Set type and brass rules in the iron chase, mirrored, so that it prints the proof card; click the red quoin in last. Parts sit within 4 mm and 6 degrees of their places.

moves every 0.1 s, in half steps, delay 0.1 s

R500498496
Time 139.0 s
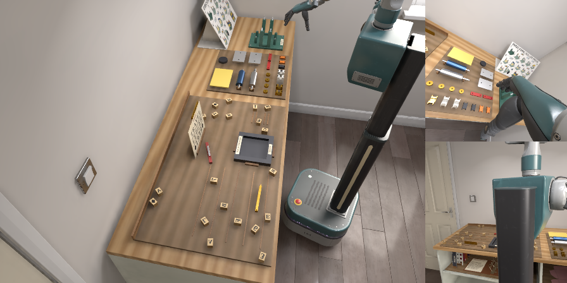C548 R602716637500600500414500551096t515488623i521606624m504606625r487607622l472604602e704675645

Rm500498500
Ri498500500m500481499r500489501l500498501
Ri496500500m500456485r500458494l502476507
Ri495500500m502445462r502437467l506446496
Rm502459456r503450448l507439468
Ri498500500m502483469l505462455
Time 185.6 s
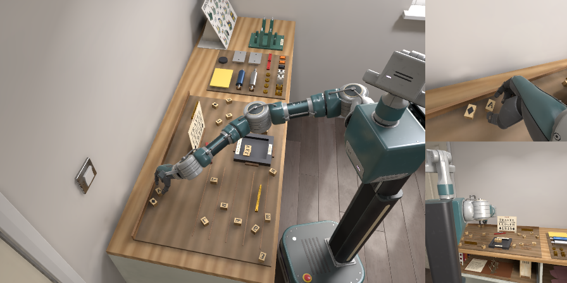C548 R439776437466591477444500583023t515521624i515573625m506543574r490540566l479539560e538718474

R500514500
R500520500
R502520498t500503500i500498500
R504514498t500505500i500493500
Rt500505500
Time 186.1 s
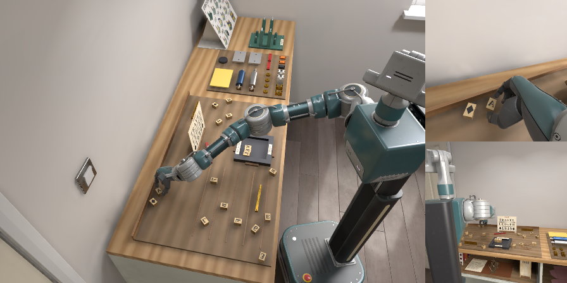C548 R439781437467591477444500583019t515523624i515571625m506543574r490540566l479539560e539720472

Rt500505500i500496500
Rt500504500i500496500
Rt500500499i500499500
Rt500504499i500495499m500500499r500500499l500500499
Rt500505499m500500497r500500497l500500497
Ri500495499
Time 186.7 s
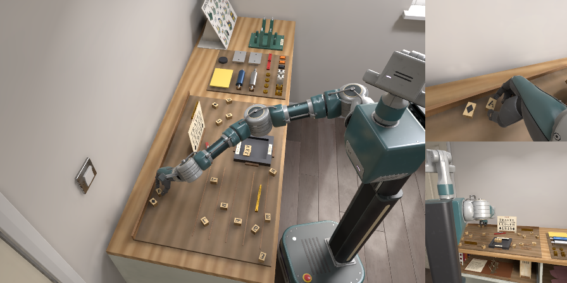C548 R439781437466591477444500583014t515526624i515566625m506543573r490540565l479539559e539720472

R504488498t501506499i501494499m500500497r500500497l500500497
R504476500m500500497r500500497l500500498e498484506
R512452505500498500500m500500497l500501498e493472528
R523436511500494500500t500506499m500500497r499501498l500501498
R549444530500488500500
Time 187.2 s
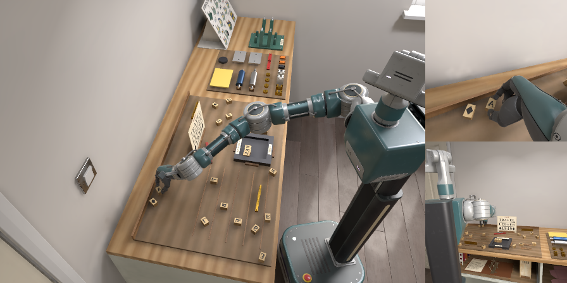C548 R441773438467591477443500582013t515527624i515566625m506543568r490540560l478540555e538715479

R572462545500484500500
R591476558500480498500
R605482565500476498500e549484639
R613486569500474498500e564482637
R617488572500474500500e576484630
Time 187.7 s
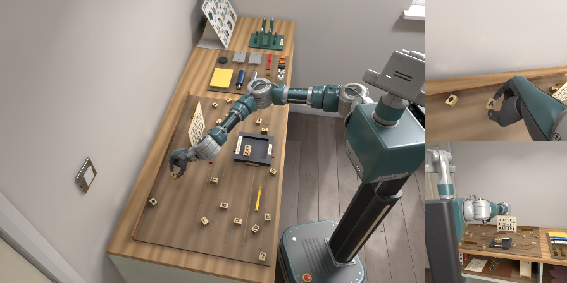C548 R461766451471591472431500572013t515527624i515566625m506543567r490541560l478541554e548711513

R617492572500474500500e588486622
R617496572500472498500e599480615
R617496572498472498500
R615498572498474498500
R615500572500474498500
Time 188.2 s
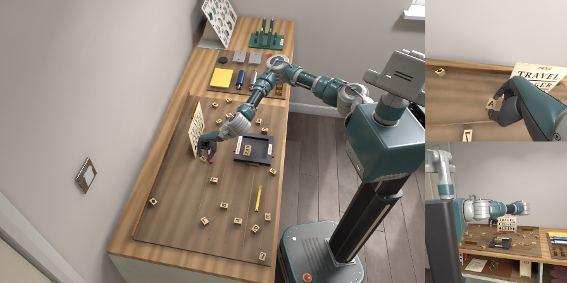C548 R493764472478591465415500552013t515527624i515566625m506543567r490541560l478541554e574706542

R615502572500472498500
R615502572500472500500
R615504572500474500500
R611508569500474500500
R603512565500476500500
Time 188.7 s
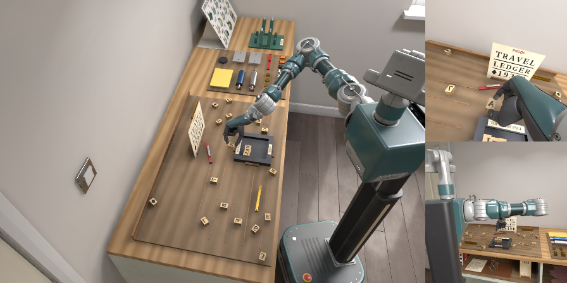C548 R520765489486592462406500533013t515527624i515566625m506543567r490541560l478541554e610697555

R584518552498480500500e604462503
R557526533498488498500
R527526515500494498500
R510518504
R502506500
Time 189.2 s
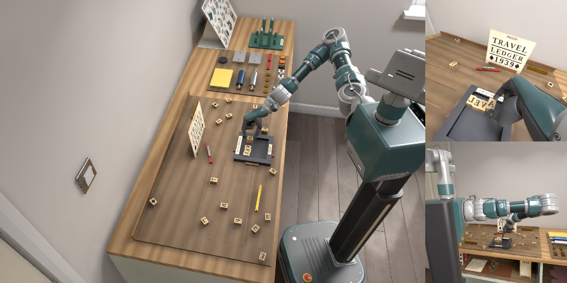C548 R535771499492592461402500521013t515527624i515566625m506543567r490541560l478541554e625691556

hold
hold
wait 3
R498502496
hold
Rt502506499m500501499r500501499
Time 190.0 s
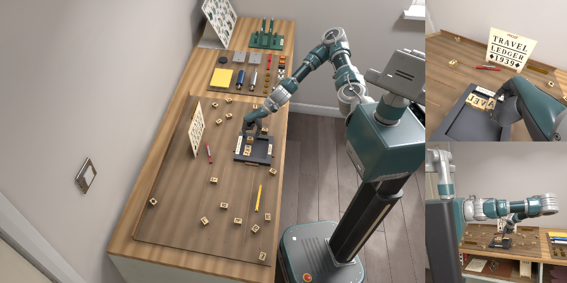C548 R535771499492592461402501521013t515527624i515566625m506543567r490541560l478541554e624691556

hold
hold
R498506498504502500500
R494514500506504498500
R494522498506504498500
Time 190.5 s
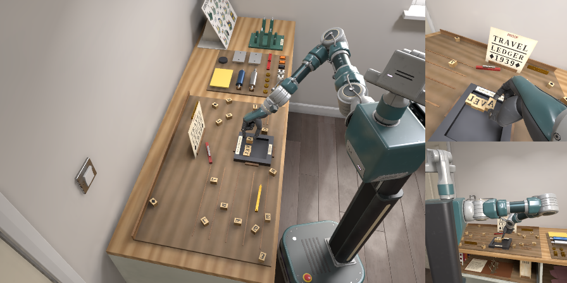C548 R535772499492592462402500522013t516527624i515566625m506544566r490542559l478541554e623692556

R498526498
R502528498
R502526498
R502520494t499505499
R500510492
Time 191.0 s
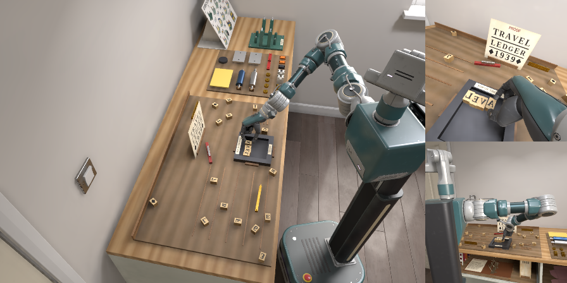C548 R534779499492593464403500523013t516527624i515566625m506544566r490542559l478541554e618694556

R500504494
Rt500504499i500496499
R500500496t501501500i500499500
Rt501499500i500501500
Ri500501500
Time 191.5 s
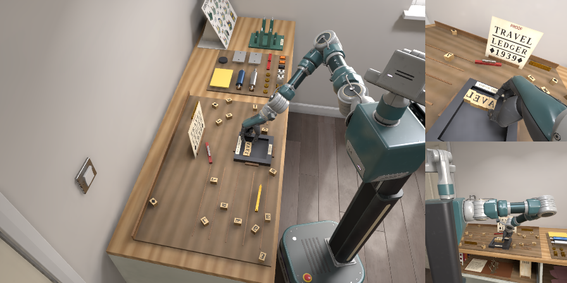C548 R534780498492593464403500523015t515526625i515567626m506544566r490542559l478541554e618695556

Rt500498500i500502500
Rt500498500i500503500
Rt500496500i500504500
Rt500497500m500499503r500500502l500500502
Rt500499500m500499505r500500503l500500503
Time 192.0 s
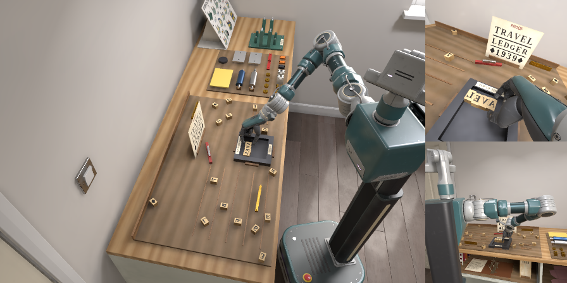C548 R534780498492593464403500523020t515522625i515571626m506544567r490542559l478541554e618695556

Rm500500506r500500504
Rm500500505r500500502
Rm500500502r500500502l500500502
Rm500500502r500500502
hold
Rr500499501l501499501
R502498498r500499501
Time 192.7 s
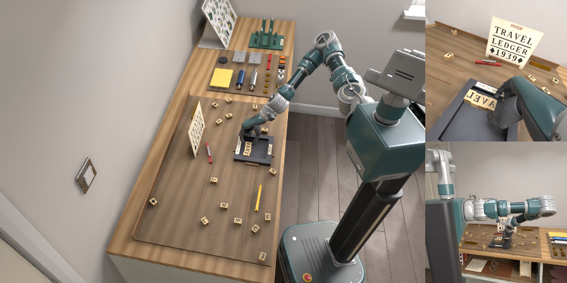C548 R534780498492593464403500523020t515522625i515572626m506543574r490541565l478540559e618695556

R502490498
R500480500500498498500r500499501
R493470514502492492500
R487464527505484484500t500499500i500501500l500500501
R478470545507478478500t500498500
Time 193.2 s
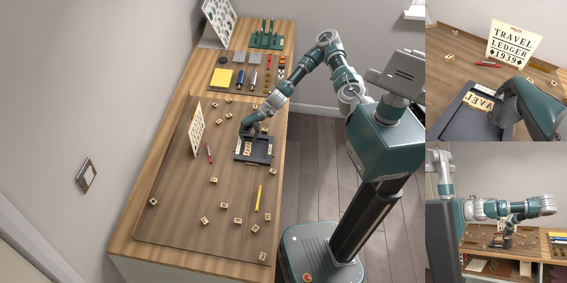C548 R532775502499594465402506518021t515522625i515572626m506543574r490540566l479539559e619693556

R471482553509472476500i500501500
R469490559511468477500
R465492570515462481500
R458492586521458485500
R457496596524458499500
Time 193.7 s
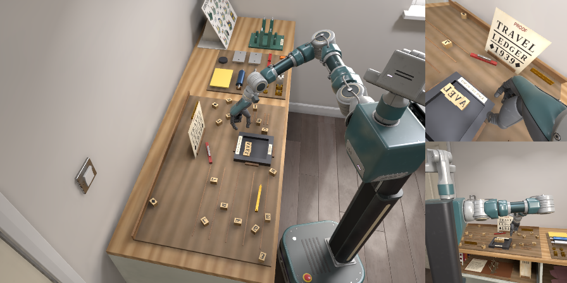C548 R524771520525595481403523491023t515521625i515573626m506543574r490540566l478539560e611695555

R459502600523460513500
R465508596519464527500
R472514585512468537500
R481520565508476534500
R488522545505484528500
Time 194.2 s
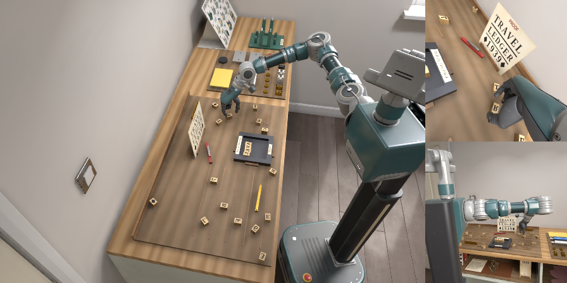C548 R515775544506600499406506466023t515521625i515573626m506543574r490540566l478539560e610695555

R493518524501490516500
R500508508502496508500
hold
hold
hold
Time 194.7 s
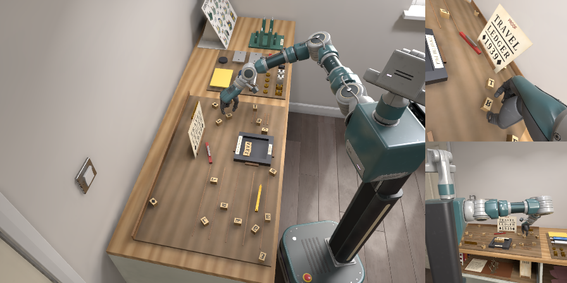C548 R513777547499600500408499462023t515521625i515573626m506543574r490540566l478539560e610695555

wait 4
R504496496
hold
hold
hold
R502508492500498498500
